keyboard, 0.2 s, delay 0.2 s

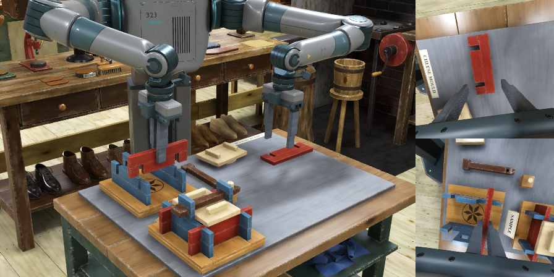R -123 597 1312, -5 100 7, 63 8 -78, 11. L 227 660 1584, -2 100 -1, 64 1 -77, 83. Base. Camera 740, 0 38 92, 100 -1 0

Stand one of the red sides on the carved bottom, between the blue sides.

R> x11
